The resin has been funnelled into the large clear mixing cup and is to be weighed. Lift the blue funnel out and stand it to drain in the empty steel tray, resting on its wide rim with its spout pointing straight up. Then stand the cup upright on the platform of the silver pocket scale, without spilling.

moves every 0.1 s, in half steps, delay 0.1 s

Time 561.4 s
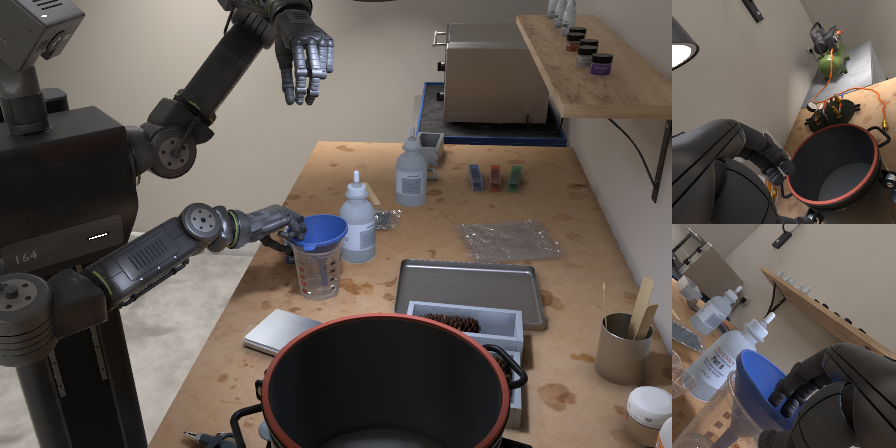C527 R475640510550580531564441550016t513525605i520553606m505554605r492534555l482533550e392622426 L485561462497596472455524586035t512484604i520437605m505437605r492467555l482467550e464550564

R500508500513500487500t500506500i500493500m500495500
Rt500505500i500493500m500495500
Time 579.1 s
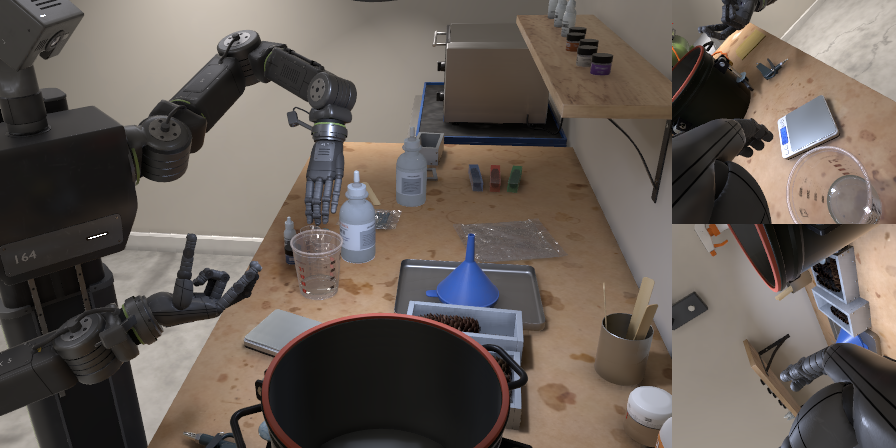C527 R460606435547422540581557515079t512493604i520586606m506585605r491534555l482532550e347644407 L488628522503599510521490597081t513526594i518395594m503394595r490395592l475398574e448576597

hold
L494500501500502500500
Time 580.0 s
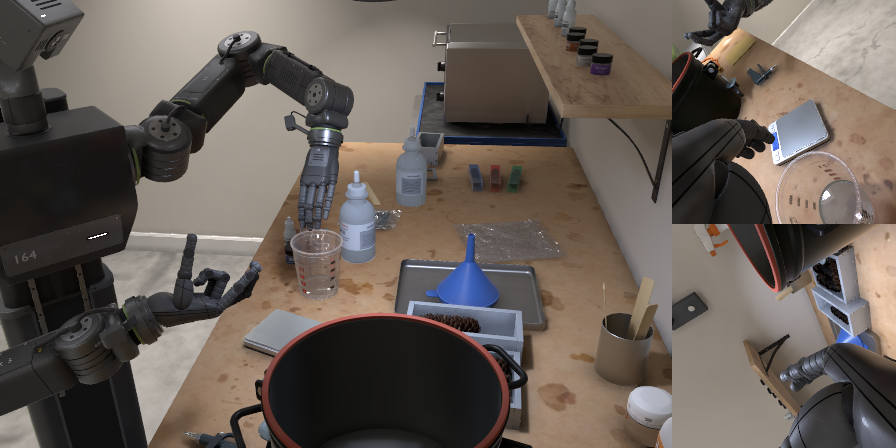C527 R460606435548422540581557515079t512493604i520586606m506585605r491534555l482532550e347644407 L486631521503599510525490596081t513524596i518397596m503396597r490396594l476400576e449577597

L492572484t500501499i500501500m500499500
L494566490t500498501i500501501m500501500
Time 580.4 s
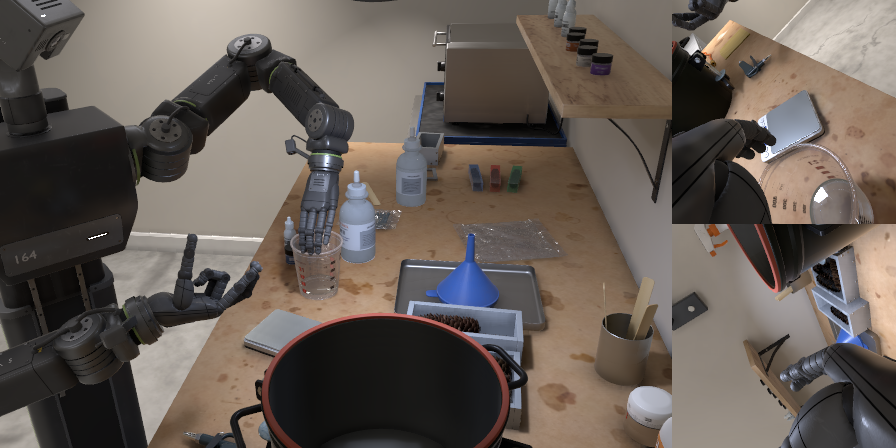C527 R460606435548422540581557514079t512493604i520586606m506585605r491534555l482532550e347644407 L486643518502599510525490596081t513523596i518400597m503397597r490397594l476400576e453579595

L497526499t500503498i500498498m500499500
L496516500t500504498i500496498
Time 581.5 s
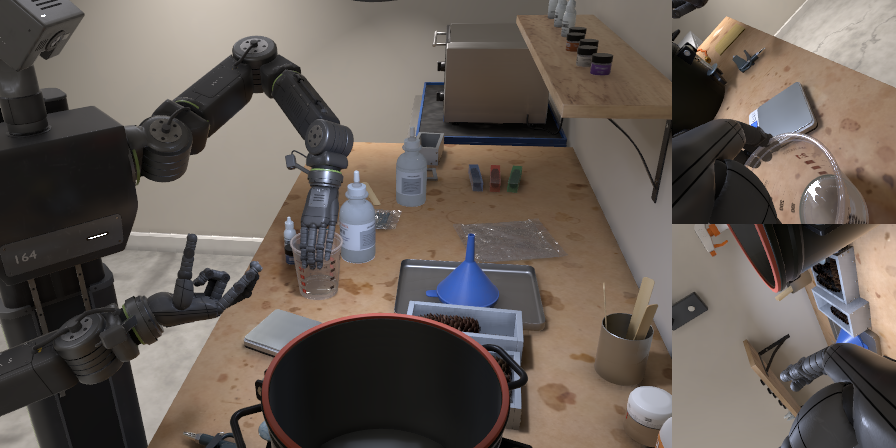C527 R460606435548422540581557515079t512493604i520586606m506585605r491534555l482532550e347644407 L486648518503599510525490596081t512517600i518405602m503408604r490408601l476410584e455579595

L498500501t500506495i500500499m500512500r500511501l501509505
Lt500502497i500501500m500499500r500503500l500503501
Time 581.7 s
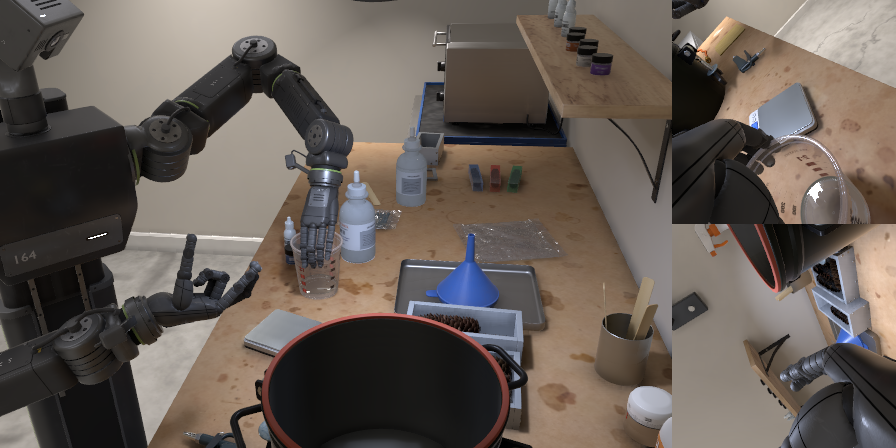C527 R460606435548422540581557515079t512493604i520586606m506585605r491534555l482532550e347644407 L486648518503599510525490596081t513519599i518407602m503414605r490416602l477415588e455579595

Lt500480507i500507503m500498500
Lt500467510i500513505m500498500
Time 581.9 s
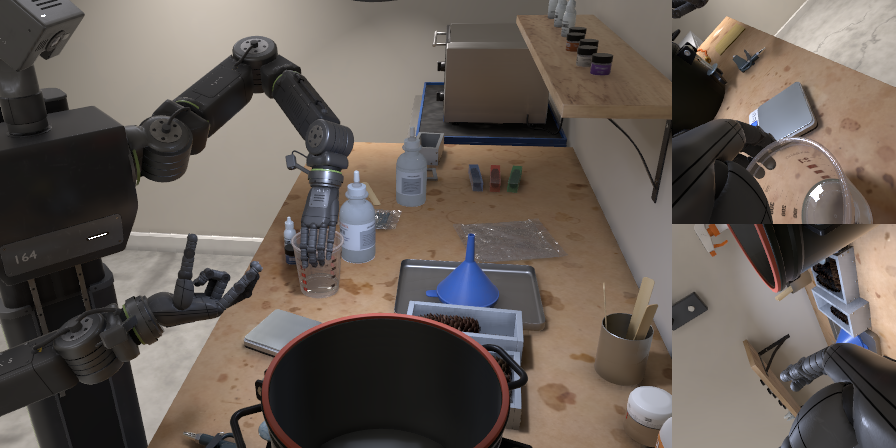C527 R460606435548422540581557515079t512493604i520586606m506585605r491534555l482532550e347644407 L486649518503599510525490596081t513522597i518407602m503415605r490418602l477419589e455579595

Lt501467509i500515505m500507501
L497498499t502472507i499515504m500510501
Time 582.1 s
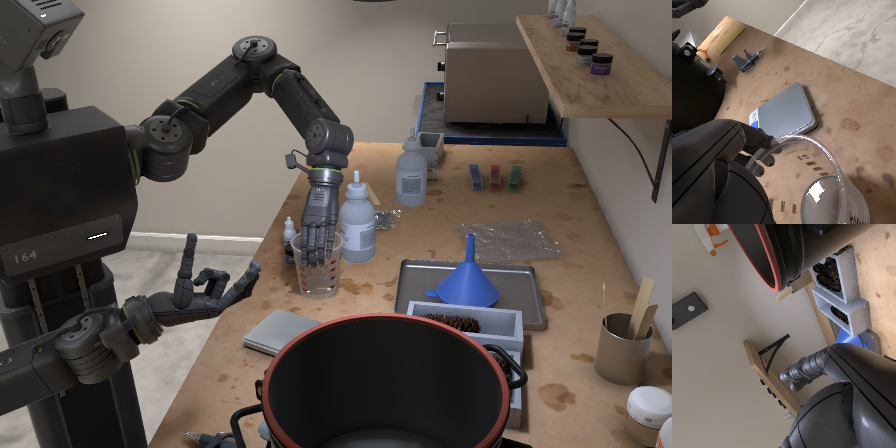C527 R460606435547422540581557515079t512493604i520586606m506585605r491534555l482532550e347644407 L486648518503599510525489596081t511515601i518408603m503412605r490416602l477419589e455579595

L497496499i499517504m500510501
R498498501 L497486499
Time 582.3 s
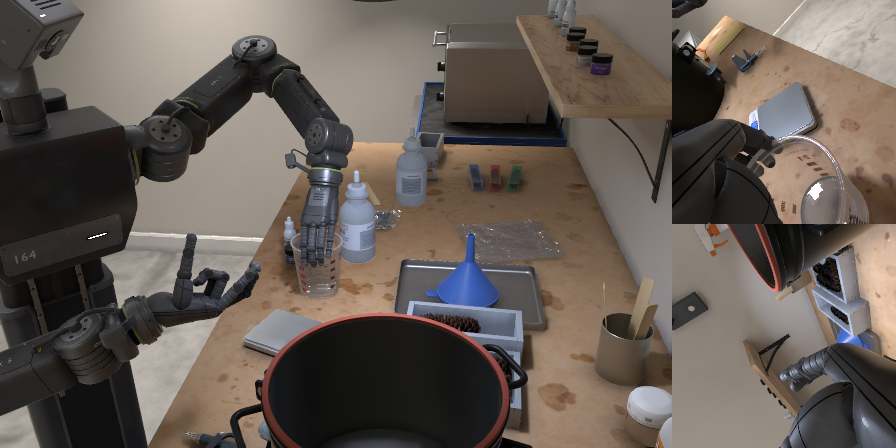C527 R460606435548422540581557515079t512493604i520586606m506585605r491534555l482532550e347644407 L486648518503599511525489596081t512514602i518410604m503414606r490416602l477419589e455579594

L497472499i499512503
L494456494
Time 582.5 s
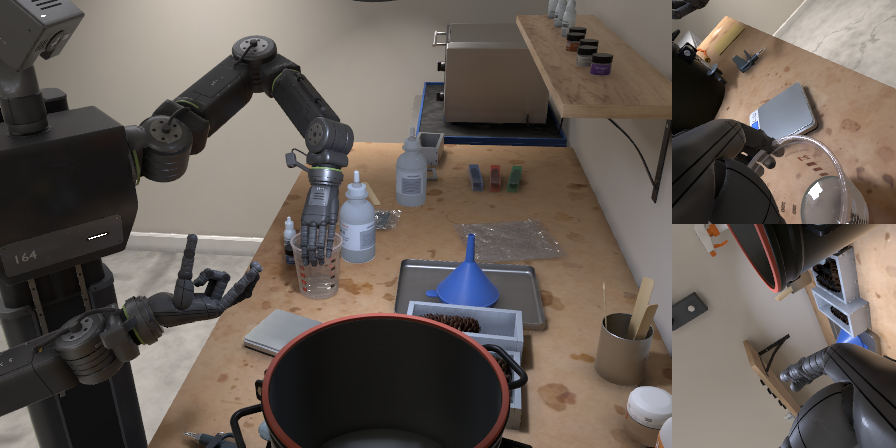C527 R460606435548422540581557515079t512493604i520586606m506585605r491534555l482532550e347644407 L486647518503599510525489596081t513514602i518412604m503415606r490416602l477419589e455579594

L491446485500502500500e500488496
L485448467500504500500t500476504
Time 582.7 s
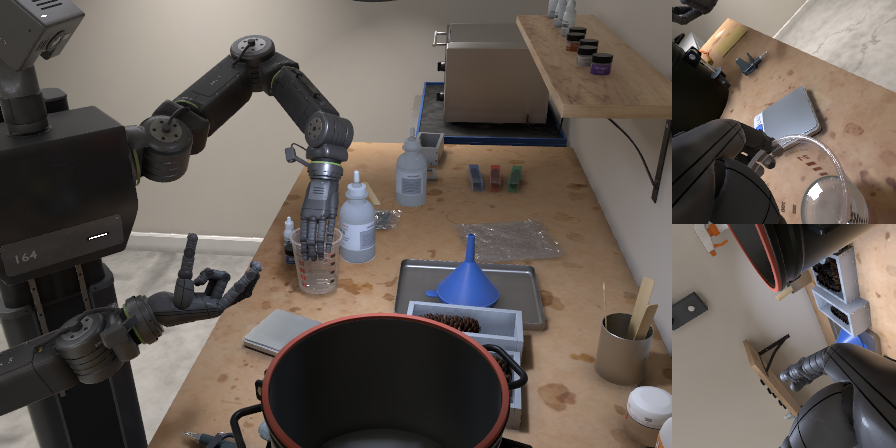C527 R460606435548422540581557515079t512493604i520586606m506585605r491534555l482532550e347644407 L486644518503599510525489596081t513513602i518411604m503415606r490416602l477419589e454579595

L478456448500508500500
L469468425500510500500
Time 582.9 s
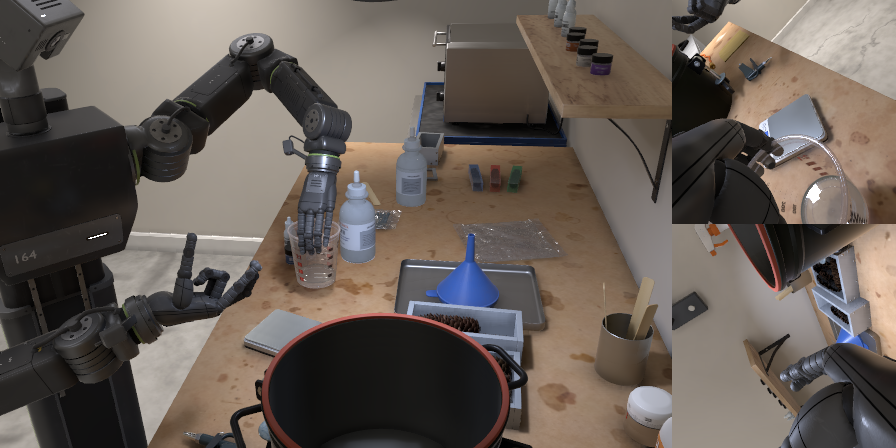C527 R460606435547422540581557514079t512493604i520586606m506585605r491534555l482532550e347644407 L485640515503599510526489596081t513513602i518411604m503415606r490416602l477419589e454578594

L463480408500512500500
L458490395498514501500t499477504i500513503
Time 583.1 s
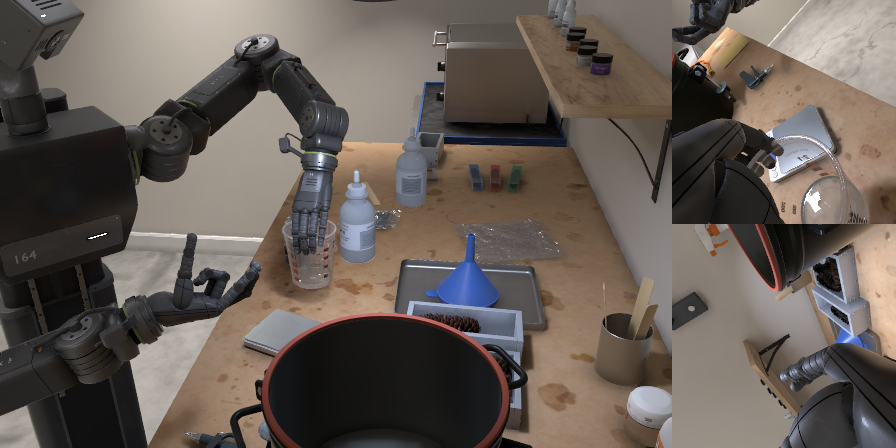C527 R460606435548422540581557514079t512493604i520586606m506585605r491534555l482532550e347644407 L483637509503599511529489595081t513513602i518411604m503415606r490416602l477419589e458578592

L455496390498514501500
L455500390497514499500
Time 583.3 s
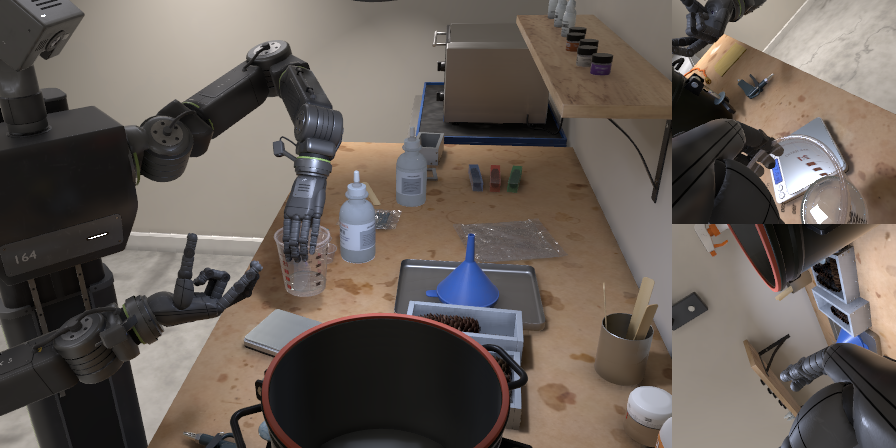C527 R460606435548422540581557514079t512493604i520586606m506585605r491534555l482532550e347644407 L480637501503599511532489594081t513513602i518412604m503415606r490416602l477419589e464580588

L456502396497512499500
L462506409497512499500t500478504i499512503m501509501
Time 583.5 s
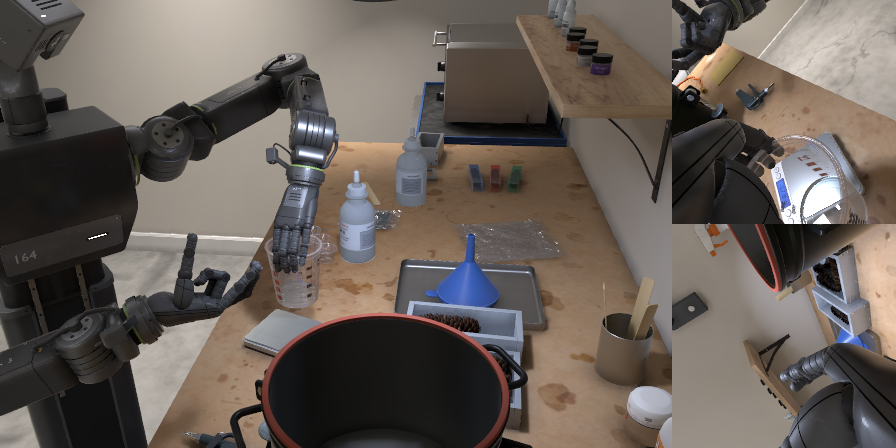C527 R460606435548422540581557514079t512493604i520586606m506585605r491534555l482532550e347644407 L476637492504599511536488593081t512513602i518412604m503415606r490416602l477418589e472585583

L469508425
L477510446497506499500
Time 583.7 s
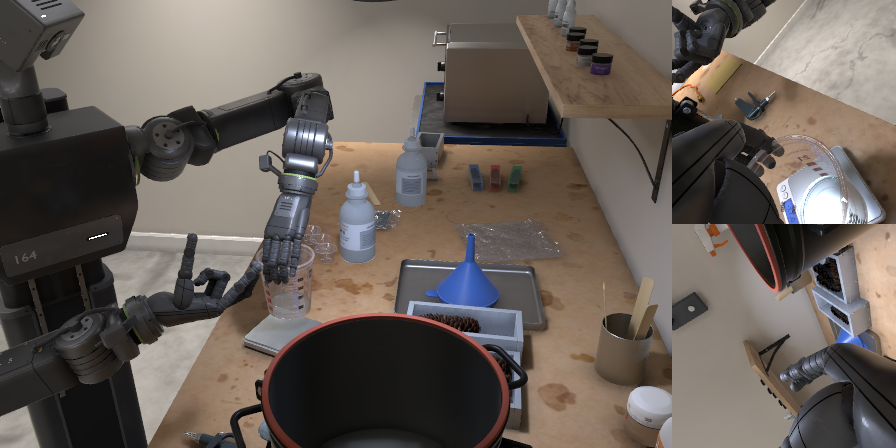C527 R460606435548422540581557515079t512493604i520586606m506585605r491534555l482532550e347644407 L473638485504599510539489591081t512513602i518412604m504415606r490416602l477418589e479594576

L485510467
L491508485t500479504i499513503
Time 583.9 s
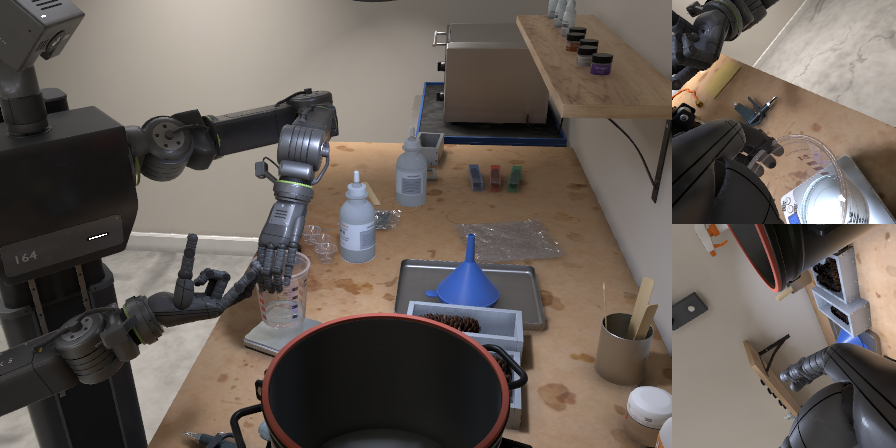C527 R460606435548422540581557515079t512493604i520586606m506585605r491534555l482532550e347644407 L472639480504599510540489591081t512513602i518411604m504415606r490416602l477418589e483601571

hold
L495502499
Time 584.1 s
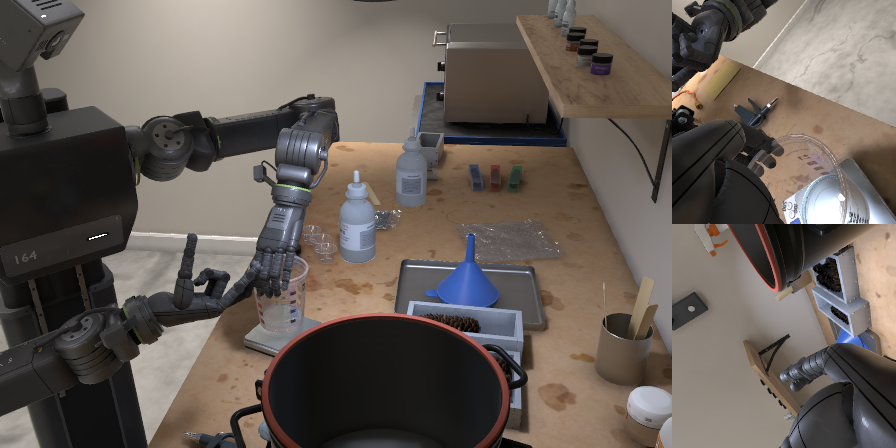C527 R460606435548422540581557515079t512493604i520586606m506585605r491534555l482532550e347644407 L472639479504599510541489591081t512513602i518412604m504415606r490416602l477418589e485603569

hold
hold
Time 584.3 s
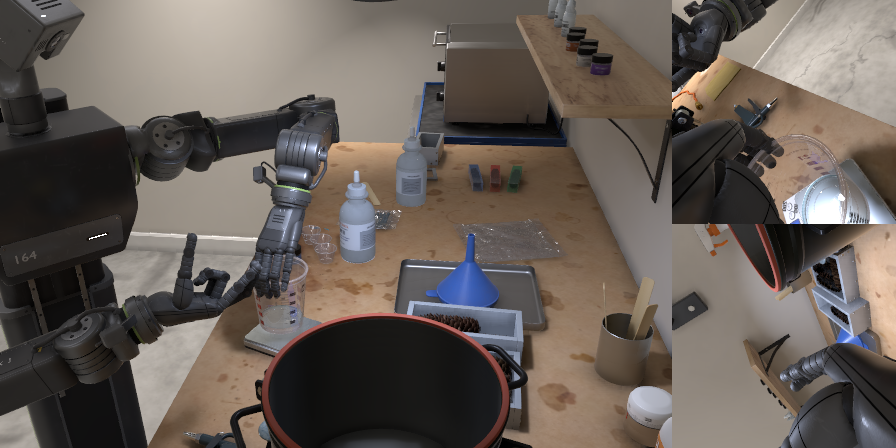C527 R460606435548422540581557514079t512493604i520586606m506585605r491534555l482532550e347644407 L471640479505599509541490591081t512513602i518412604m504415606r490416602l477418589e485603568

hold
L498502501
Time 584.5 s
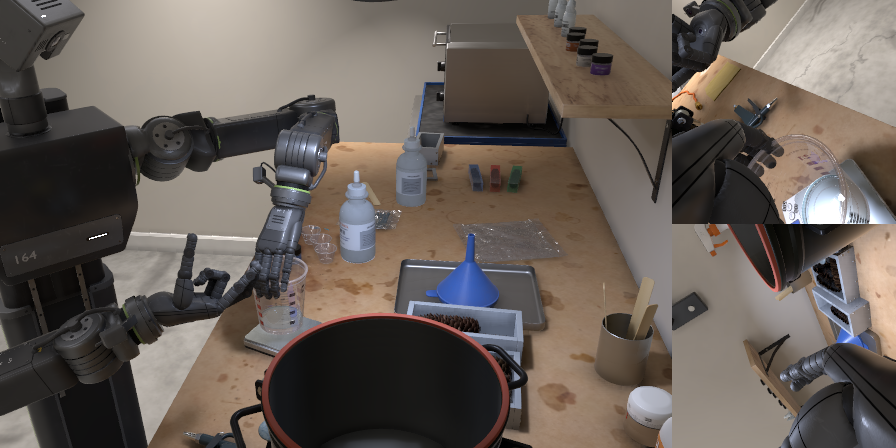C527 R460606435548422540581557514079t512493604i520586606m506585605r491534555l482532550e347644407 L471640479505599509541490591081t512513602i518412604m504415606r490416602l477418589e485603568

L497504499
L497508499
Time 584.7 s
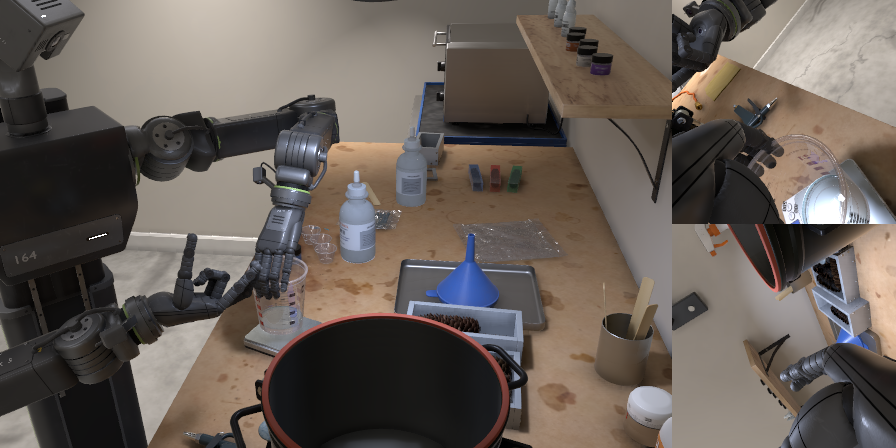C527 R460606435548422540581557514079t512493604i520586606m506585605r491534555l482532550e347644407 L471640479505599509541490591081t512513602i518412604m504415606r490416602l477418589e485603568

L496512498
L495514499
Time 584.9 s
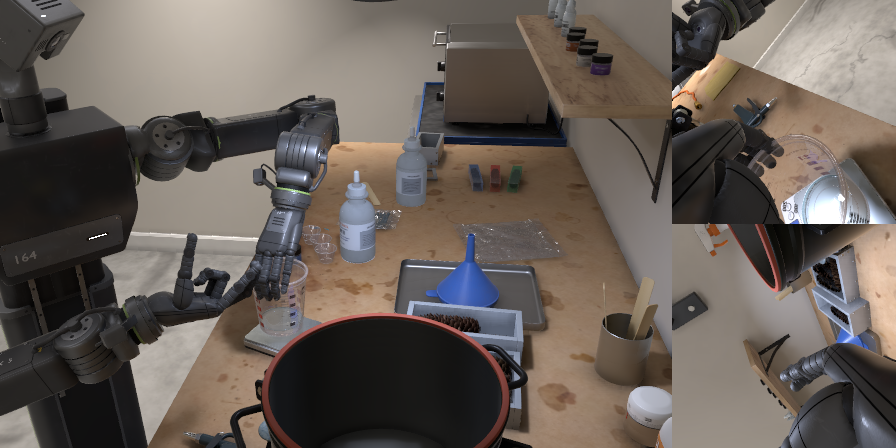C527 R460606435548422540581557515079t512493604i520586606m506585605r491534555l482532550e347644407 L471641479505599509541490591081t512513602i518412604m504415606r490416602l477418589e485604568

L495514499
L496510500
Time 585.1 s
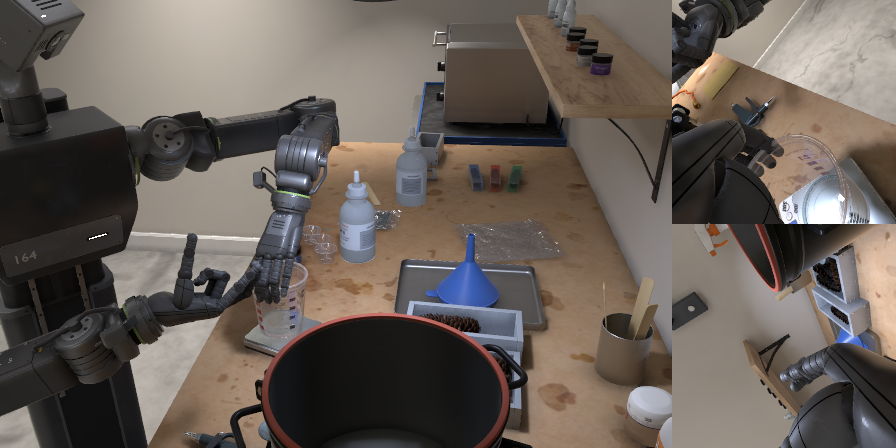C527 R460606435548422540581557515079t512493604i520586606m506585605r491534555l482532550e347644407 L471642479504599509541490591081t512513602i518412604m504415606r490416602l477418589e485604568

L497506499t500480504m500510501
hold
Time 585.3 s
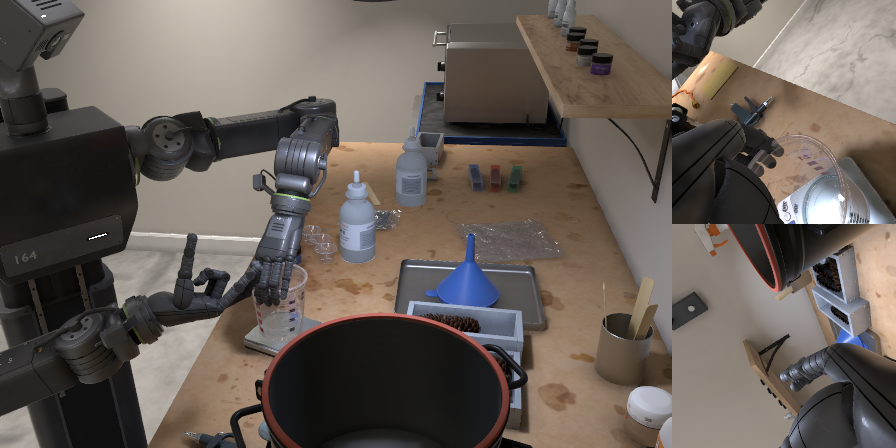C527 R460606435548422540581557515079t512493604i520586606m506585605r491534555l482532550e347644407 L471643479505599509541490591081t512513602i518412604m504415606r490416602l477418589e485604568

L498502501
hold
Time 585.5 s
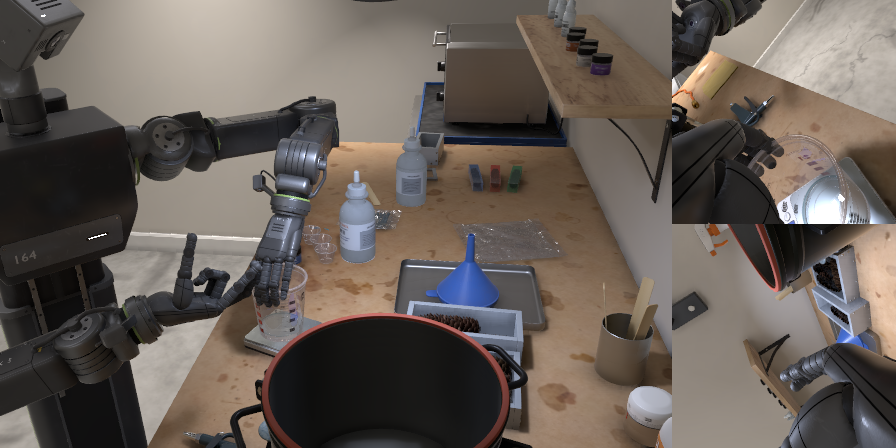C527 R460606435548422540581557514079t512493604i520586606m506585605r491534555l482532550e347644407 L471643478505599509541490591081t512513602i518412604m504415606r490416602l477418589e485604568

hold
hold
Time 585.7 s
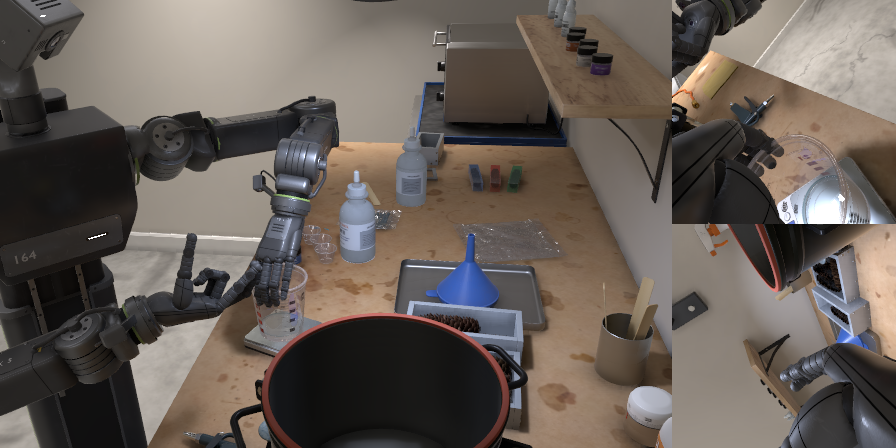C527 R460606435548422540581557515079t512493604i520586606m506585605r491534555l482532550e347644407 L471643479505599509541490591081t513513602i518412604m504415606r490416602l477418589e485604568

Lt500490503i500507502m500505501l500499500
Lt501500500i500501500m500501500l500499500
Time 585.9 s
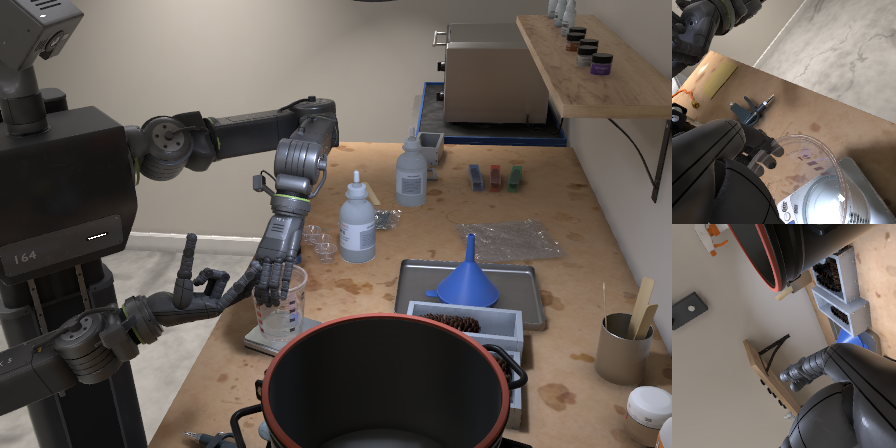C527 R460606435548422540581557515079t512493604i520586606m506585605r491534555l482532550e347644407 L471643479505599509541490591081t513513602i518412604m504415606r490416602l477418589e485604568

Lt500501500i500499500m500499500r500499500
Li500498500m500498500r500498500l500499499
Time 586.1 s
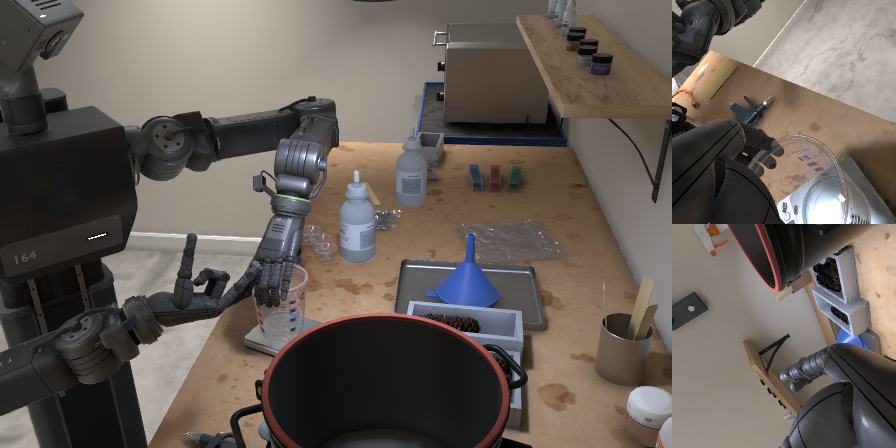C527 R460606435548422540581557515079t512493604i520586606m506585605r491534555l482532550e347644407 L471643479505599509541490591081t513516601i518411604m504415606r490416602l477417588e485604568

Lt500499500i500498500m500498500r500497500l500498499
Lt500499500m500497499r500496500l500496498
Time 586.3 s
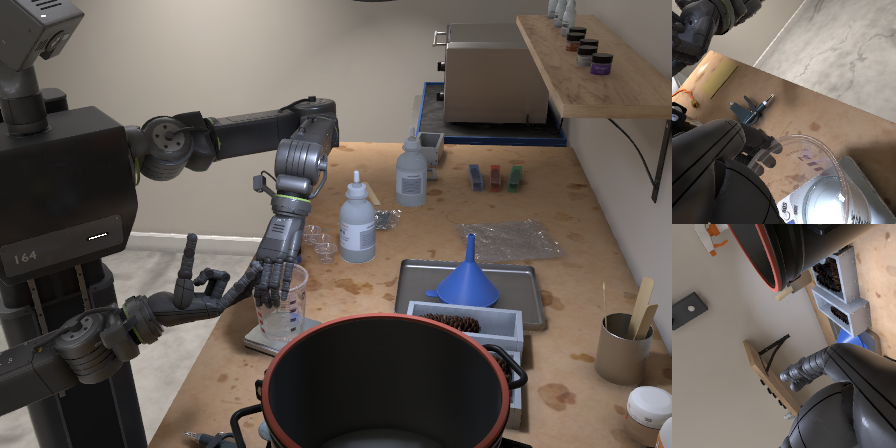C527 R460606435548422540581557515079t512493604i520586606m506585605r491534555l482532550e347644407 L471643479505599509541490591081t513518600i518407603m503413606r490415602l477418589e485604568

Lt500502498i500496497m500491495r500490497l500490494
Lt500506496i500490493m500487493r500486493l500487491
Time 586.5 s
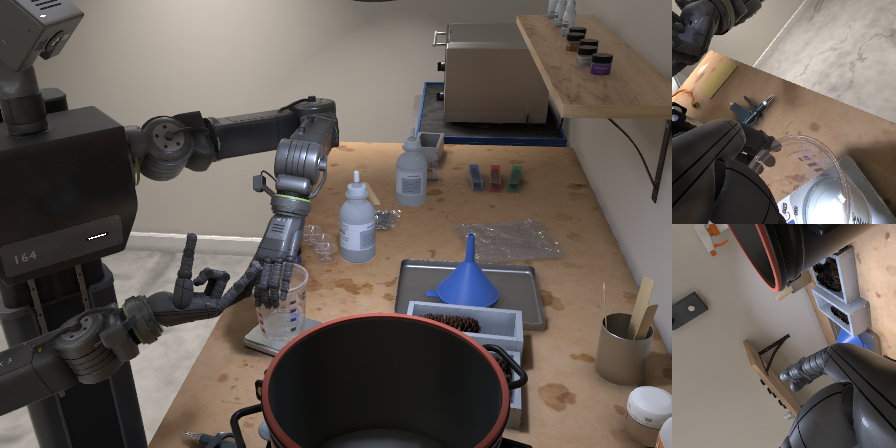C527 R460606435548422540581557515079t512493604i520586606m506585605r491534555l482532550e347644407 L471643479505599509541490591081t513520599i518406602m503412606r490412602l477415588e485604568

Lt502505496i500488491m500488493
Lt499503496i500489490m500494496r500493496
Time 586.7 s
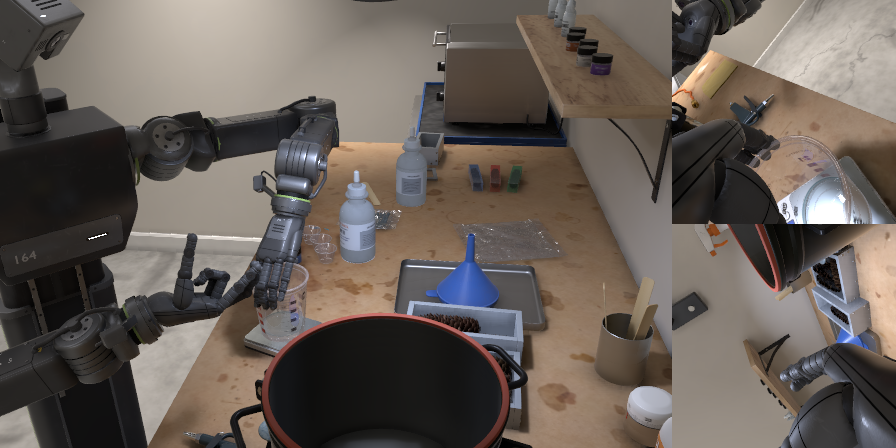C527 R460606435548422540581557515079t512493604i520586606m506585605r491534555l482532550e347644407 L471643479505599509541490591081t513523597i518402600m503403601r490403598l477407582e485604568

Lt498500499i500498497m500498499l499496497
Lt499498501i500503502
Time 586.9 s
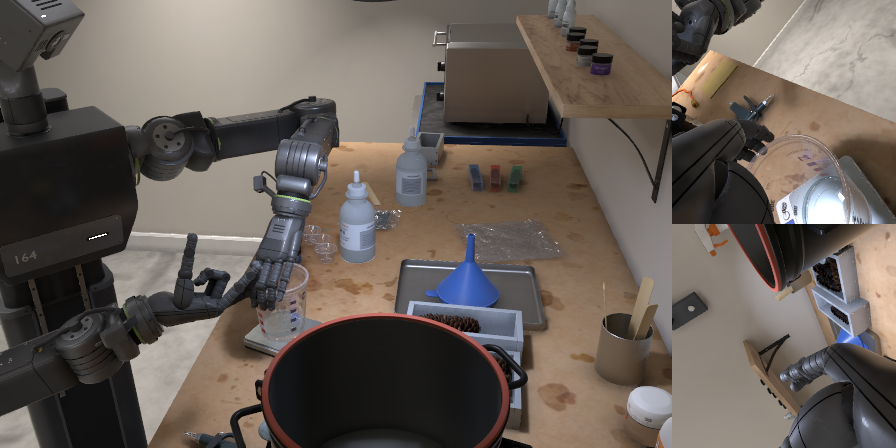C527 R460606435548422540581557515079t512493604i520586606m506585605r491534555l482532550e347644407 L471644479505599509541490591081t513525595i518395594m503399598r490399596l477404580e485604568

Li500505504
Lt501498501
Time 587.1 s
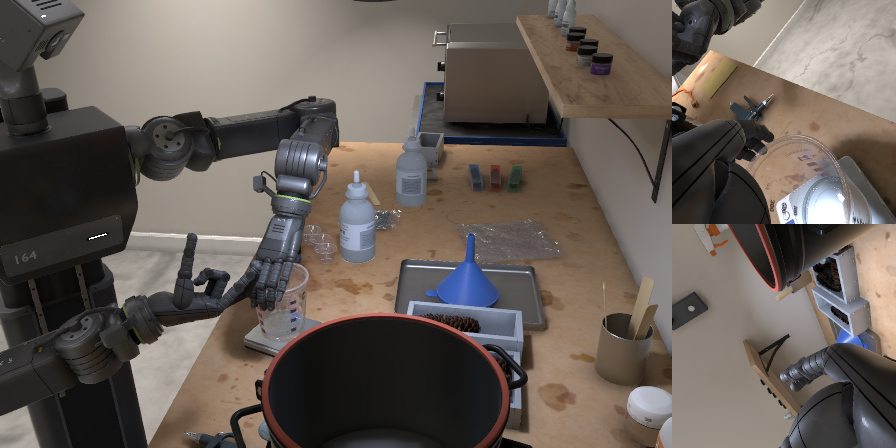C527 R460606435548422540581557515079t512493604i520586606m506585605r491534555l482532550e347644407 L471644479505599509541490591081t512523596i518397596m503399599r490398595l476402578e485604568

L496494500
L496486500
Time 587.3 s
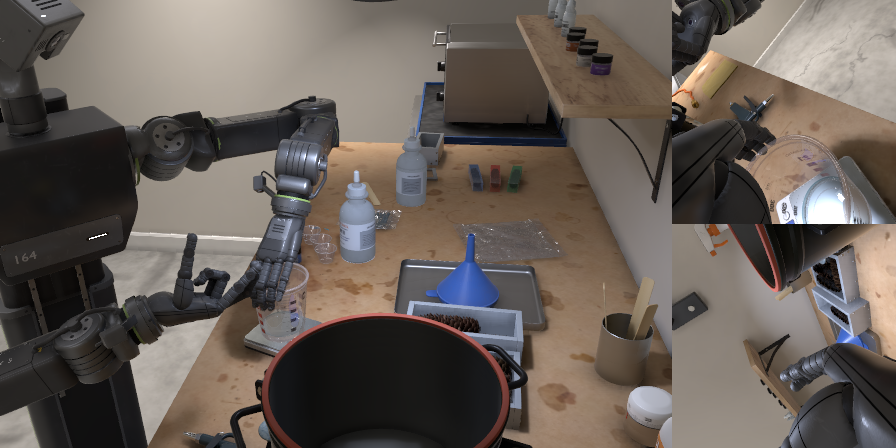C527 R460606435548422540581557515079t512493604i520586606m506585605r491534555l482532550e347644407 L471643479505599509541490591081t513522597i518399597m503399599r490398595l476402578e485604568

L496468500
L498444501
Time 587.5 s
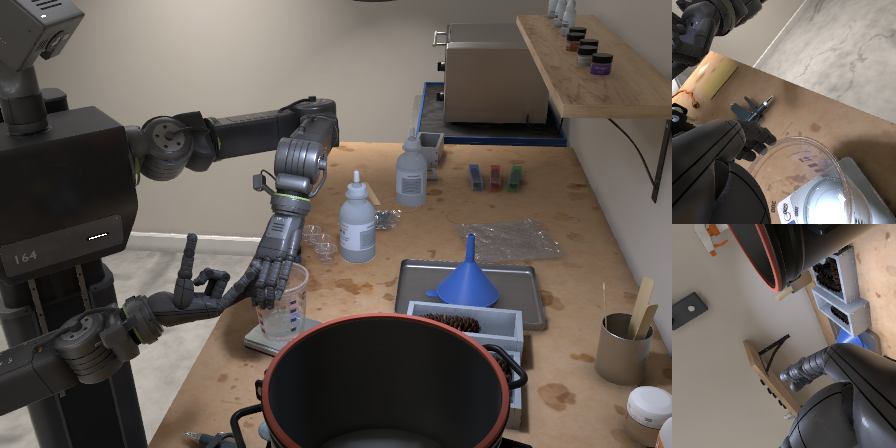C527 R460606435548422540581557515079t512493604i520586606m506585605r491534555l482532550e347644407 L471642479505599509541490591081t513522597i518399597m503399599r490398595l476402578e485604568

L498418501
L498400501
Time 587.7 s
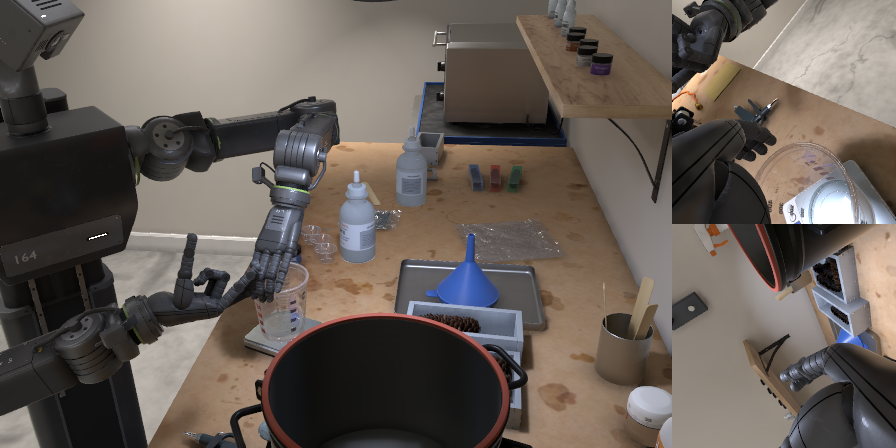C527 R460606435548422540581557515079t512493604i520586606m506585605r491534555l482532550e347644407 L471638479505599509541490591081t513522597i518399597m503399599r490398595l476402578e485604568

L496400500e517504466
Re502498503 L497416502e514488473
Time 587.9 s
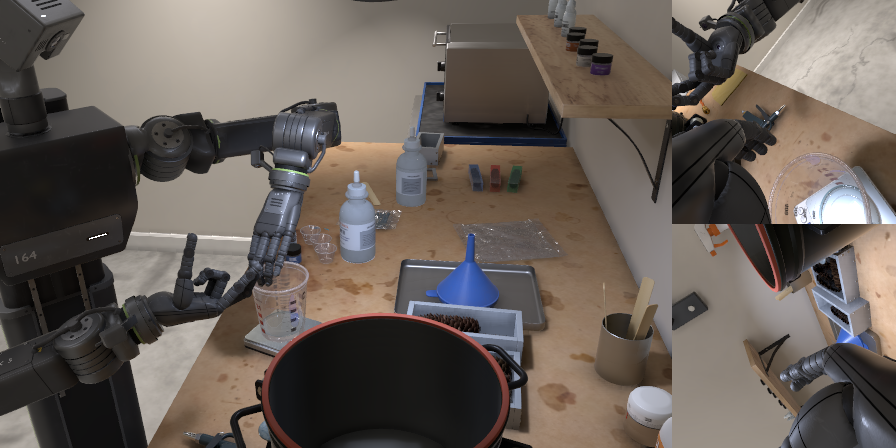C527 R460606435548422540581557514079t512493604i520586606m506585605r491534555l482532550e347644407 L471630479505599509541490591081t513522597i518399597m503399599r490398595l476402578e486605566

Re503498501 L497442502e509478483
L497468502
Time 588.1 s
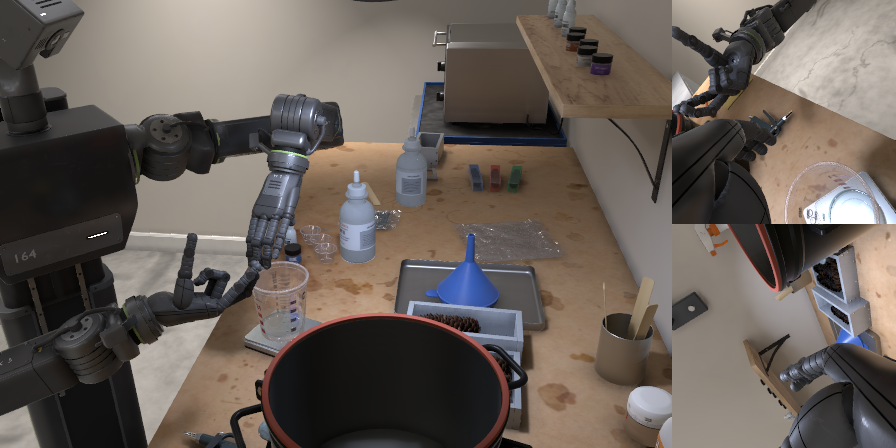C527 R460606435548422540581557515079t512493604i520586606m506585605r491534555l482532550e347643407 L471624479505599509541490591081t513522597i518399597m503399599r490398595l476402578e487604564

hold
hold
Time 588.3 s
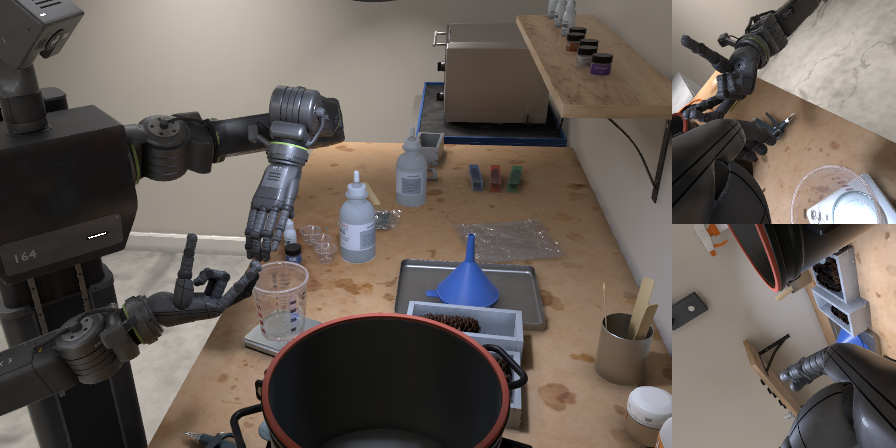C527 R460606435548422540581557515079t512493604i520586606m506585605r491534555l482532550e347643407 L471621479505599509541490591081t513522597i518399597m503399599r490398595l476402578e487603563

hold
hold
